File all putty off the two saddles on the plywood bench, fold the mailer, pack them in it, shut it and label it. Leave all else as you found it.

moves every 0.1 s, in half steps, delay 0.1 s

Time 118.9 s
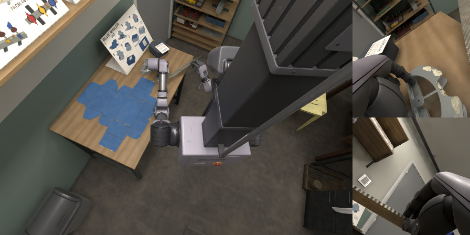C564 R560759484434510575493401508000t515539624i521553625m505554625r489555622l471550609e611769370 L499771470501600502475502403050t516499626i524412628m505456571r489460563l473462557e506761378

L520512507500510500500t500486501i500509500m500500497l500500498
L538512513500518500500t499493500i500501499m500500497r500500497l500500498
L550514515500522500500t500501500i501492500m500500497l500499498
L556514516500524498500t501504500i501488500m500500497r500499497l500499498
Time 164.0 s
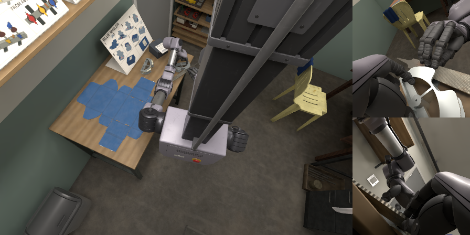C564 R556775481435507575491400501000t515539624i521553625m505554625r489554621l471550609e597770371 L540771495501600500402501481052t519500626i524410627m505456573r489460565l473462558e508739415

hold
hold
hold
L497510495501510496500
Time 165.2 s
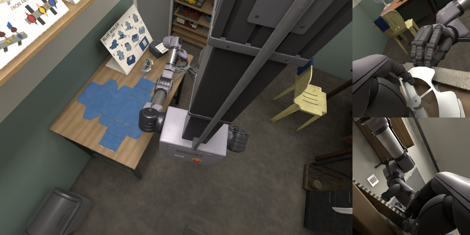C564 R556775481435507575491400501000t515539624i521553625m505554625r489554621l471550609e597770371 L540771493501600501400501494052t518501626i524411627m505456573r489460565l473462558e508737416

R507498515
R492498502
R474496485
R464498475 L496518493499504496500
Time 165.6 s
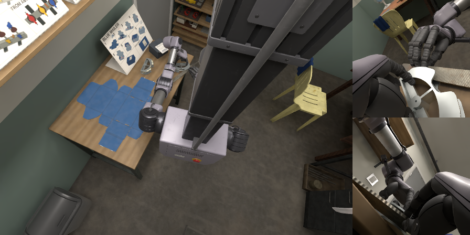C564 R557775482435507575491400501000t515539624i521553625m505554625r489554622l471550609e598768374 L540771494501600501400501494052t517501626i524411627m505456573r489460565l473462558e508737416

R467500478
R489498496 L499518494
R511498516
R526498527
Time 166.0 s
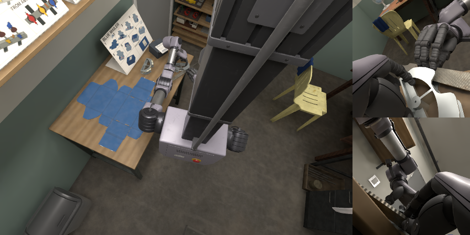C564 R553775479435507575491400501000t515539624i521553625m505553625r489554621l471550609e594772368 L539771493501600501400501495052t516501626i524412627m505456573r489460565l473462558e508736417

R523498524
R501498506
R479498486
R469498476
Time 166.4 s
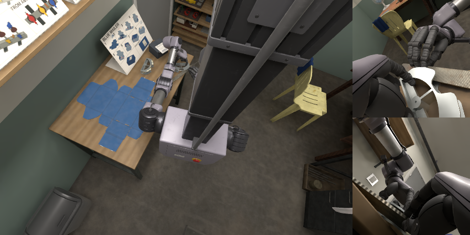C564 R556775482435507575491400501000t515539624i521553625m505554625r489554621l471550609e598768373 L539771494501600501400501495052t516502625i524412627m505456573r489460565l473462558e508737416

R469500478
R489500496
R511498514
R526498525
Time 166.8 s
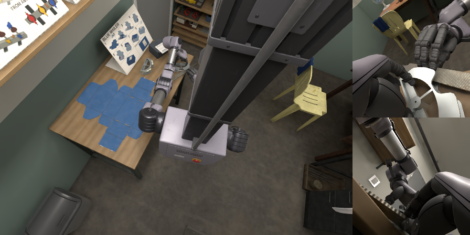C564 R553776479435507576491400501000t515539624i521553625m505553625r489554621l471550609e594772369 L539771493501600501400501495052t516502625i524412627m505456573r489460565l473462558e508736417

R523498524
R501498506
R481498488
R481498486
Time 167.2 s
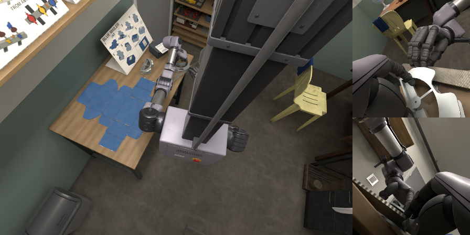C564 R556775482435507575491400501000t515539624i521553625m505554625r489554621l471550609e598768373 L539771494501600501400501495052t516502625i524412627m505456573r489460565l473462558e508737416

hold
hold
R501498506
R506498511
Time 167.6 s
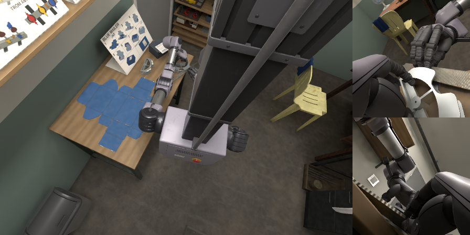C564 R555775481435507575491400501000t515539624i521553625m505554625r489554621l471550609e596770371 L539771493501600501400501495052t516502625i524412627m505456573r489460565l473462558e508736416

R511498514
R509500513
R492500500
R476498484
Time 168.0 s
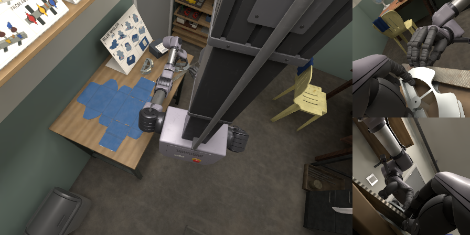C564 R557775483435507575491400501000t515539624i521553625m505554625r489554621l471550609e598767374 L539771494501600501400501495052t516502625i524412627m505456573r489460565l473462558e508736416

R464498475
R467500478
R489498496
R511498516
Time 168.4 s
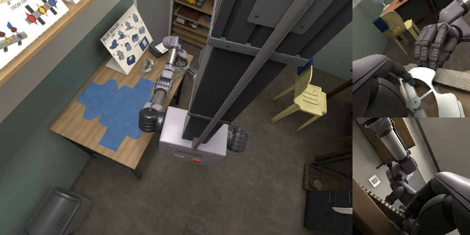C564 R552776479435507576491400501000t515539624i521553625m505553625r489554621l471550609e594772368 L539771493501600501400501495052t515502625i524413627m505456573r489460565l473462558e508736417

R524498528
R524498526
R501498506
R479498486 L501518494
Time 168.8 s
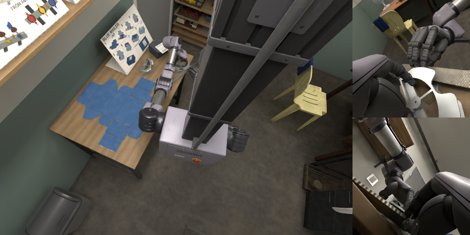C564 R557775483435507575491400501000t515539624i521553625m505554625r489554622l471550609e598767374 L539771494501600501400501495052t516502625i524413627m505456573r489460565l473462558e508736416

R466500474
R469498478
R489498496
R511498516
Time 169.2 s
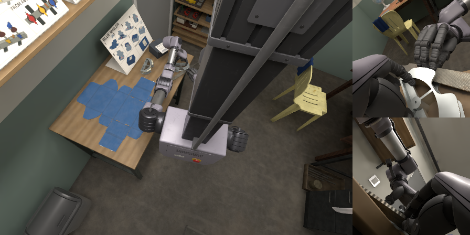C564 R552775479435507576491400501000t515539624i521553625m505553625r489554621l471550609e594772368 L539771493501600501400501495053t516503625i524413627m505456573r489460565l473462558e508736417

R524498526
R524498526
R502498508
R481496488
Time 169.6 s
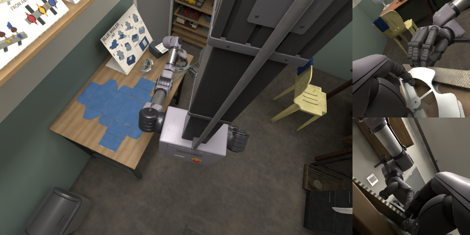C564 R557775483435507575491400501000t515539624i521553625m505554625r489554622l471550609e598767374 L539771494501600501400501495053t516502625i524413627m505456573r489460565l473462558e508736416

R478498484
hold
hold
hold
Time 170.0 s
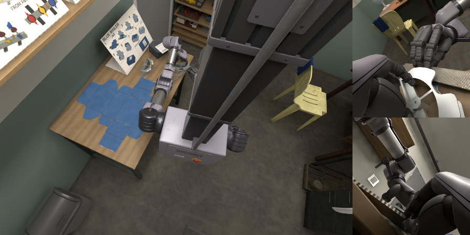C564 R555775481435507575491400501000t515539624i521553625m505554625r489554621l471550609e596770371 L539771493501600501400501495053t516503625i524413627m505456573r489460565l473462558e508736417

hold
R502500500 L501514494
R506500499 L499510496
R506500499 L495510505500506498500
L492510512499510496500
L493510507499512496500
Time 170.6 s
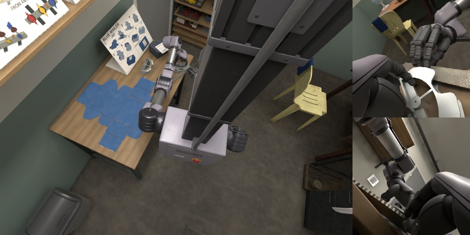C564 R556775481435507575491400501000t515539624i521553625m505554625r489554621l471550609e597770371 L539771494500600501400500497052t517501626i524411627m505456573r489460565l473462558e508734417

L496510501499514496500
L499510496
hold
hold
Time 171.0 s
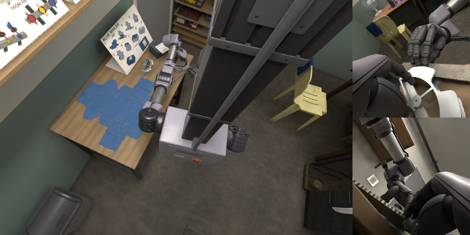C564 R556775481435507575491400501000t515539624i521553625m505554625r489554621l471550609e597770371 L538771495500600500400500504052t519501626i524411627m505456573r489460565l473462558e508728420

hold
L501510496499510496500
L500510492499516496500
L500510490499520496500
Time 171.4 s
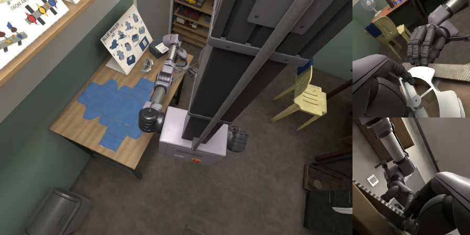C564 R556775481435507575491400501000t515539624i521553625m505554625r489554621l471550609e597770371 L538771494500600500400500507052t519501626i524411627m505456573r489460565l473462558e508727420

L500510490499518496500
R494498501 L500514492499512496500
R490498502t507535481i498479489m500488494 L501518494
R495498507
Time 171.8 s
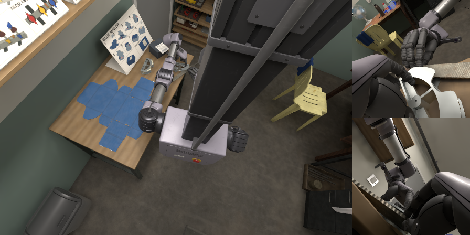C564 R556775481435507575491400501000t515539624i521553625m505554625r489554621l471550609e597770371 L538771493500600501401500517052t518501626i524411627m505456573r489460565l473462558e508722421

R503498514
R509498516
R509498514
R492498502
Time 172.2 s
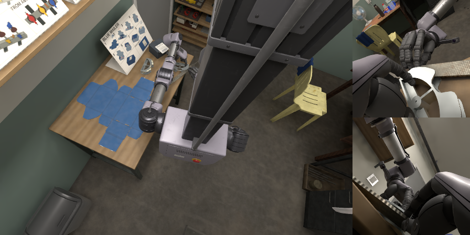C564 R557775482435507575491400501000t516539624i521553625m505554625r489554622l471550609e598768374 L539771494500600501402500517053t518502625i524412627m505456573r489460565l473462558e508721421

R474498485
R465498477
R465498479
R487498498
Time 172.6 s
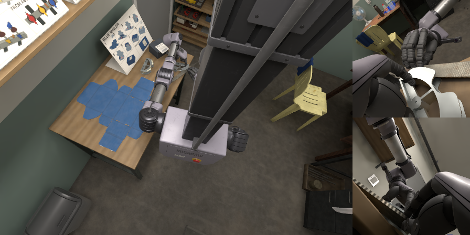C564 R554775480435507575491400501000t515539624i521553625m505553625r489554621l471550609e595771370 L539771494500600501402500518053t518503625i524413627m505456573r489460565l473462558e508721421

R511498516
R526498527
R524496526
R499498506
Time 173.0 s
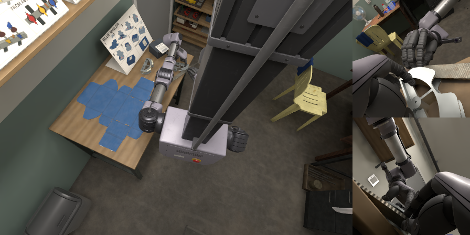C564 R556776482435507576491400501000t516539624i521553625m505553625r489554621l471550609e597769372 L538771494500600501402500518053t517503625i524413627m505456573r489460565l473462558e508721421

R477498486
R467500476
R467498478
R489498496
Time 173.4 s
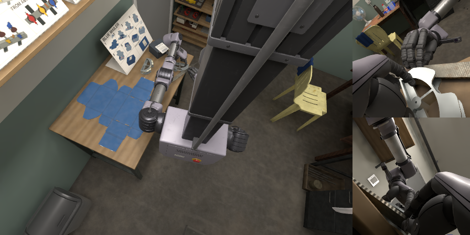C564 R554775480435507575491400501000t515539624i521553625m505553625r489554621l471550609e595771370 L538771494501600501402500518053t517503625i524413627m505456573r489460565l473462558e508721422

R511498516
R526498527
R524496526
R499498506
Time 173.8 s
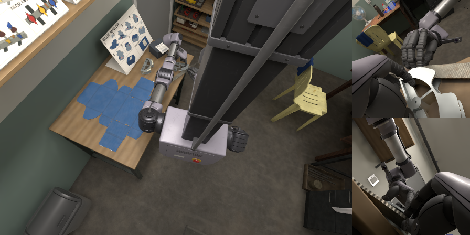C564 R556775482435507576491400501000t516539624i521553625m505553625r489554621l471550609e597769372 L538771494500600501402500518053t517503625i524413627m505456573r489460565l473462558e508721421

R479498486
R467500476
R467498478
R489498496
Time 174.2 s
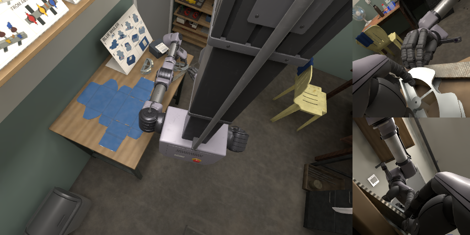C564 R554775480435507575491400501000t515539624i521553625m505553625r489554621l471550609e595771370 L538771494500600501402500518053t517503625i524413627m505456573r489460565l473462558e508721422

R511498514
R526498525
R524496526
R501498506
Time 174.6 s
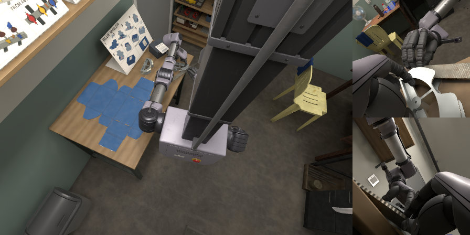C564 R556775482435507576491400501000t516539624i521553625m505553625r489554621l471550609e597769372 L538771494500600501402500518053t517503625i524413627m505456573r489460565l473462558e508721421

R481498488
R479500486
hold
hold
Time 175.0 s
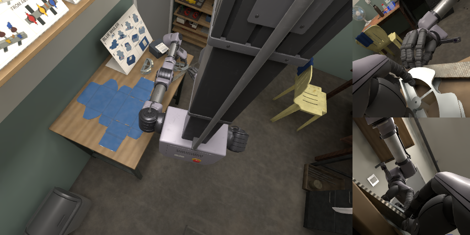C564 R555775481435507575491400501000t515539624i521553625m505553625r489554621l471550609e596770371 L538771494500600501402500518053t517503625i524413627m505456573r489460565l473462558e508721422

hold
R501498506t506535481m500488492r500497499
R506498511
R511498516
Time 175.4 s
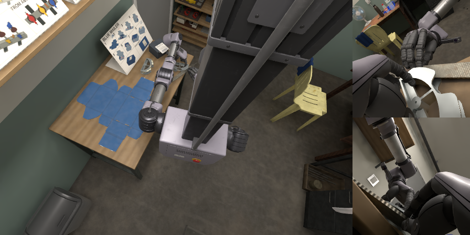C564 R555775481435507575491400501000t516539624i521553625m505553625r489554621l471550609e597769372 L538771494500600501402500518053t517503625i524413627m505456573r489460565l473462558e508721421

R509498513
R494498499
R476498484
R467498476
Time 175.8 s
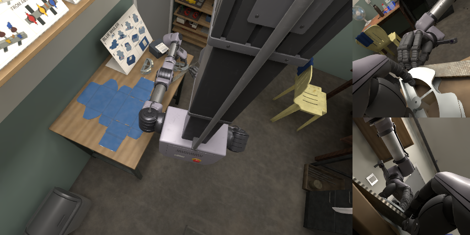C564 R557775483435507575491400501000t515539624i521553625m505554625r489554622l471550609e598767374 L538771494500600501402500518053t517503625i524413627m505456573r489460565l473462558e508721421

R469498478
R489498496
R511500516
R526498527
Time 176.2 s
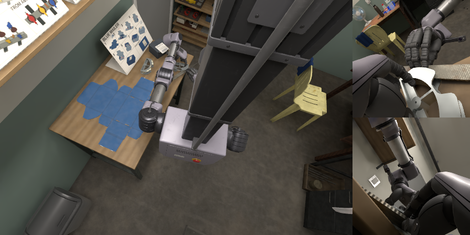C564 R553775479435507575491400501000t515539624i521553625m505553624r489554621l471550609e594772369 L538771494500600501402500518053t516503625i524413627m505456573r489460565l473462558e508721422

R524496526
R501498506
R479498486
R464500475m500488494r500496498
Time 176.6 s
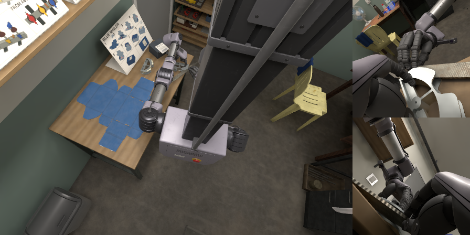C564 R557775483435507575491400501000t515539624i521553625m505554624r489554622l471550609e598767374 L538771494500600501402500518053t517503625i524413627m505456573r489460565l473462558e508721421

R467500478
R489498498
R513498516
R526498525
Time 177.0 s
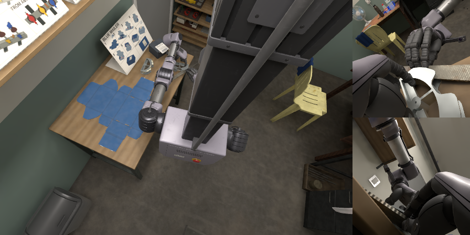C564 R553775479435507575491400501000t515539624i521553625m505553624r489554621l471550609e594771369 L538771494500600501402500518053t516503625i524413627m505456573r489460565l473462558e508721422

R524496526
R501498506
R479498486
R464500475
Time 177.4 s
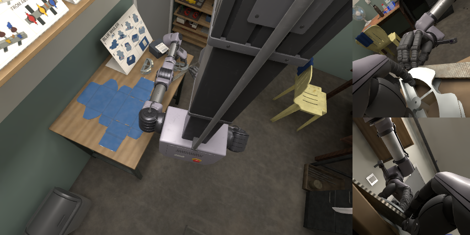C564 R557775483435507575491400501000t515539624i521553625m505554625r489554621l471550609e598767374 L538771494500600501402500518053t517503625i524414627m505456573r489460565l473462558e508721421

R467500478
R489498496
R513498516
R526498525
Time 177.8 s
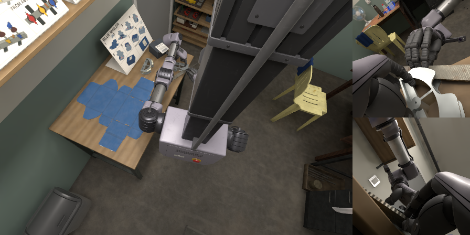C564 R553775479435507576491400501000t515539624i521553625m505553625r489554621l471550609e594772369 L538771494500600501402500518053t516503625i524413627m505456573r489460565l473462558e508721422

R524496526
R501498506
R481498488
R479500486
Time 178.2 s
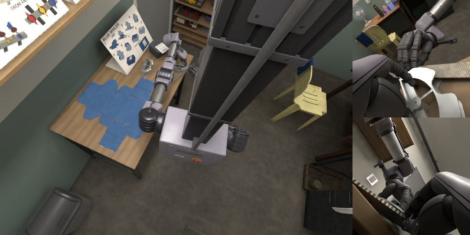C564 R557775483435507575491400501000t515539624i521553625m505553625r489554621l471550609e598768374 L538771494500600501402500518053t517503625i524414627m505456573r489460565l473462558e508721421

hold
hold
R500498498 L503512493
R505498497 L501510494497500496500
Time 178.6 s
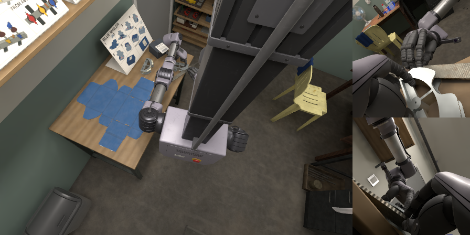C564 R555775481435507575491400501000t515539624i521553625m505553625r489554621l471550609e596770371 L538771494500600501402500518053t516503625i524414627m505456573r489460565l473462558e508721422

L500508498499490496500
L499508504499480496500
L498510509499476496500
L494510511499474496500
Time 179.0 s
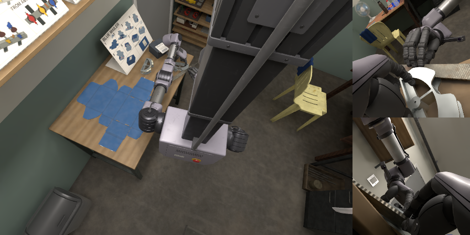C564 R556775481435507575491400501000t515539624i521553625m505554625r489554621l471550609e597770371 L538771494501600501401500510052t514502625i524412627m505456573r489460565l473462558e507726420

L494510511499474496500
L494510509499476496500
L493510507499474496500
L493510507499472496500
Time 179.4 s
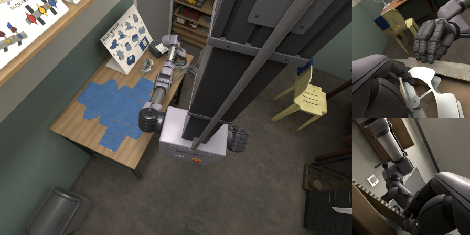C564 R556775481435507575491400501000t515539624i521553625m505554625r489554621l471550609e597770371 L537771497500600501400500492052t514501626i524411627m505456573r489460565l473462558e507732419

L495510507499472496500
R502498500498500500500 L499510506499472496500
R512482508492500502500 L501510504499472496500
R522466516487500505500 L501510504501470496500
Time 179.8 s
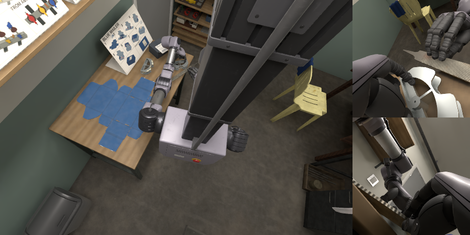C564 R556775481435507575491400501000t515539624i521553625m505554625r489554621l471550609e597770371 L536771499500600501404500472052t514501626i524411627m505456573r489460565l473462558e507737416

R519454512491500504500 L503510504501470496500
R509448506t508535481i498480490r500494498 L505510503501470496500
R504446501 L502510502501470496500
R504450501 L502510502499474496500
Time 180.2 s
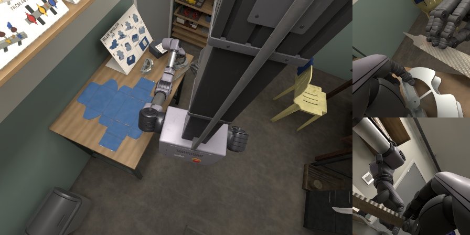C564 R559766484434511575492401507000t514538624i521552624m505554625r488557623l471550609e596772369 L536771501500600501413501451052t513501625i524412627m505456573r489460565l473462558e508743413

R502470502 L504510499499484496500
Ri498482491r500492497 L504510499501492496500
hold
R502498498498500502500
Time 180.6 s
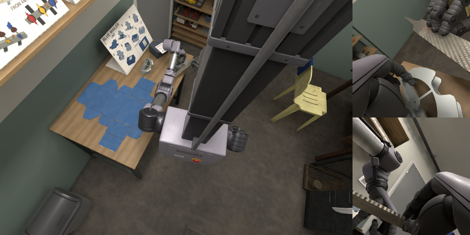C564 R560759484434510575492401507000t514538624i521552625m505554625r488557623l471550609e595772368 L536771501501600501419501441052t513501625i524412627m505456573r489460565l473462558e509745412

hold
hold
L490510490502512498500
L478510482502524498500
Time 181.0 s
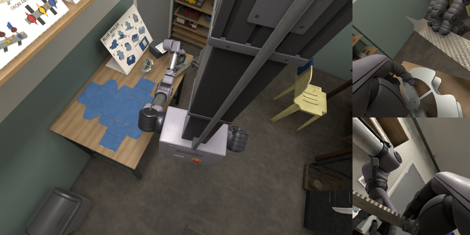C564 R560759484434510575493401508000t514538624i521552625m505554625r488557622l471550609e595772368 L536771501501600501420501441052t513501625i524412627m505456573r489460565l473462558e509745412

L467510480502528498500
L463512481502530498500
L465512481501530496500
L465512479499530496500
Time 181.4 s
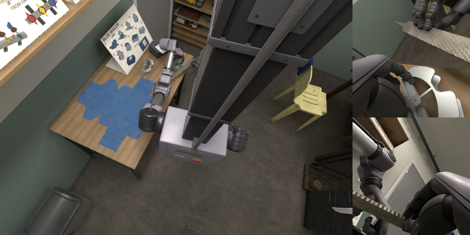C564 R560759484434510575493401508000t514538624i521552625m505554625r488557622l471550609e595772368 L531771498500600501409501458051t517499626i524409627m505456573r489460565l473462558e504745413

L465512479500530498500
Rt509536481r500492496 L465512479500530498500
L465512479500530498500
L467512478500528498500
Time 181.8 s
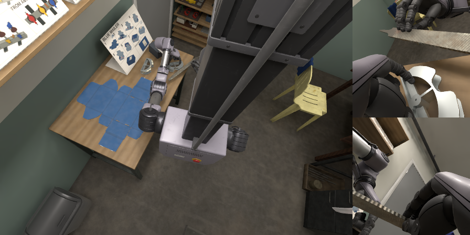C564 R560759484434510575493401508000t514538624i521552625m505554625r488557622l471550609e595772368 L525771494501600501402501479051t516498626i525408627m505456573r489460565l473462558e499744414

Rr500493497 L476512484500518498500
hold
hold
hold
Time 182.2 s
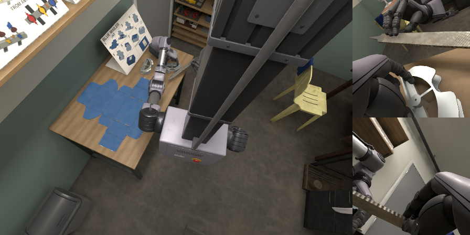C564 R560759484434510575493401508000t515538624i521552625m505554625r488556622l471550609e595772368 L521771491501600501400501492051t516498626i525408627m505456573r489460565l473462558e496743415

R498502498 L497514496
Re502490502 Le495500495
Re504482501 Le493494495
Re504480501 L497512496e493494493
